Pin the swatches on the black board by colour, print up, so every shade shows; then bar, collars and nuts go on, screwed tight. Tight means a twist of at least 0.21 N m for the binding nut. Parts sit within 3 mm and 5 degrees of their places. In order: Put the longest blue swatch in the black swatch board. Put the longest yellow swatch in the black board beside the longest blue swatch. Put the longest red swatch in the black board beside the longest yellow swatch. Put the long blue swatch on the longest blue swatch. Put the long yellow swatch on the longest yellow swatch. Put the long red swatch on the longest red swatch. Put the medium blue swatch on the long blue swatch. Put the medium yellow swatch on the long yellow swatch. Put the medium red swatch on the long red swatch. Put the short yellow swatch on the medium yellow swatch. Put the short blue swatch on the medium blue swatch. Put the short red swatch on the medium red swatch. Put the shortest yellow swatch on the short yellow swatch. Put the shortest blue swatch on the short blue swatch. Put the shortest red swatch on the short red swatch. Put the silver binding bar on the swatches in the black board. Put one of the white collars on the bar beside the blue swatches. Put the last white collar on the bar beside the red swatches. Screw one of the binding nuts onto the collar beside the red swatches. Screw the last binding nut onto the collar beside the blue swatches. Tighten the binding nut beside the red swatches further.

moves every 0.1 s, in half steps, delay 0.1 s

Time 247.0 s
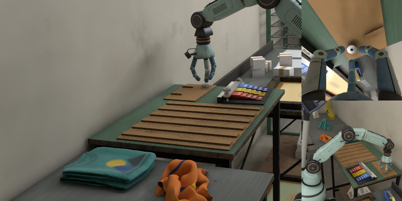C516 R549633779500600500491500600040t500472646i524514646m476514646e609545721

R500528500
R500522500
R500514498
R500508500
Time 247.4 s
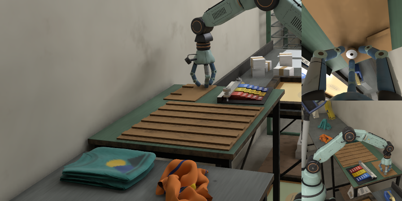C516 R549639779500600500491500600040t500472646i524514646m476514646e608547722

hold
R500500500
hold
Rt500505500i495497500m504497500
Rt500502500i499499500m501499500
Rt500504499i494497498m506497498
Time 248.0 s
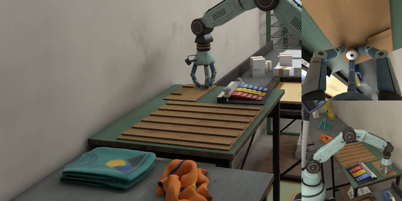C516 R549640779500600500491500600038t500473646i524514647m476514646e607547722

Rt500504500i496498500m504498500
hold
Rt500503501i498498501m502499501
Rt500504500i497498500m503498500
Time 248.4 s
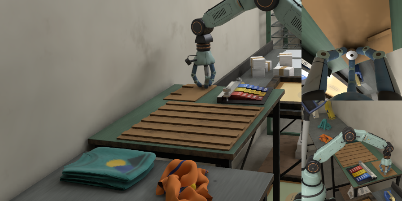C516 R549640779500600500491500600028t500478646i519511646m481511646e607547722

Rt500501499i499499499m501499499
Rt500504498i494497497m505497497
Rt500507496i490494495m509495495
Rt500508497i489494495m510494496
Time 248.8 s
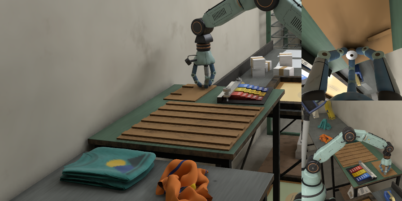C516 R549640779500600500491500600025t500480646i518510646m482511646e607547722

hold
hold
R500494500i491494496
R500484500
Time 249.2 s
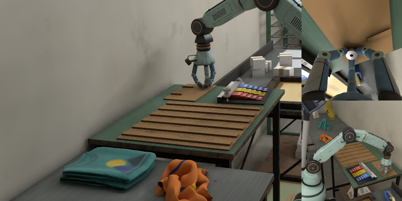C516 R549640779500600500491500600024t500480646i517510646m482510646e607547722

R500466500
R500450500500498500500
R502442500500494500500
R506440500500484500500
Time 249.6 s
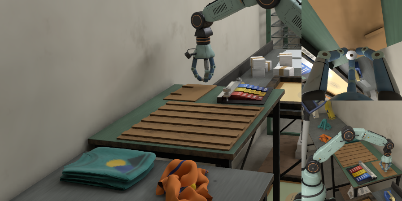C516 R549631779500600500489500599024t500480646i517510646m482510646e609545721

R516448497500458500500
R524462493498430500500
R531480490498410500500
R535494490500398500500
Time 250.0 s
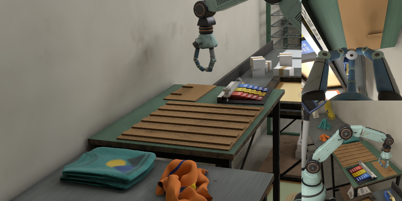C516 R553621777499600500452500588024t500480646i517510646m482510646e613540718

R539498490500392500500
R539498490500390498500
R539500490500390498500
R537500490498388500500
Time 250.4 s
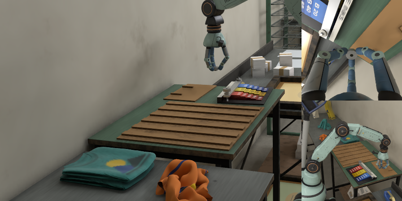C516 R561621776500600500406500535024t500480646i517510646m482510646e618534715

R537498490498390500500
R539500490500390500500
R537500488500390500500
R537500488500392500500
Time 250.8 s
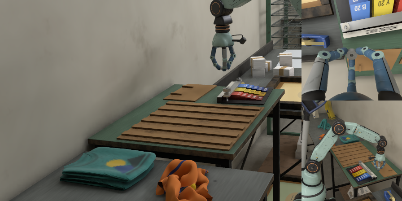C516 R570621773500600500417500444024t500480646i517510646m482510646e623530711

R539500490500390500500
R539498490500392498500
R537498490500394498500
R533500490498400500500
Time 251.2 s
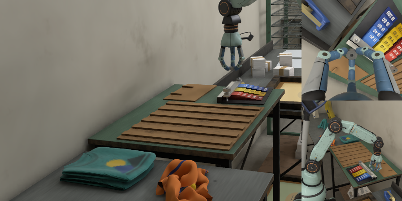C516 R579621771500600500485501401024t500480646i517510646m483510646e627526707

R528500492498422500500
R518500495500446500500
R510500497500472500500
R504498500500490500500
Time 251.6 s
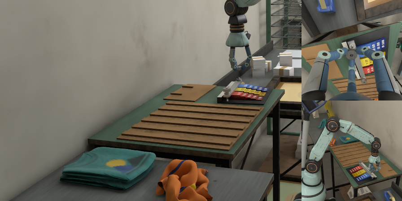C516 R584621769500600500536500407024t500480646i517510646m483510646e630524705

R500500500
hold
hold
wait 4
R500510498
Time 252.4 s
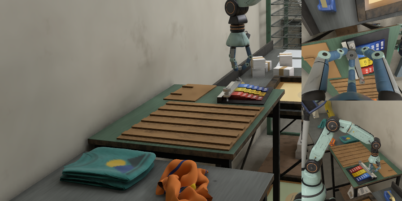C516 R584621769500600500538500408024t500480646i517510646m483510646e631524705

R502520498i492493496
R502526500
R500524500
R500516500
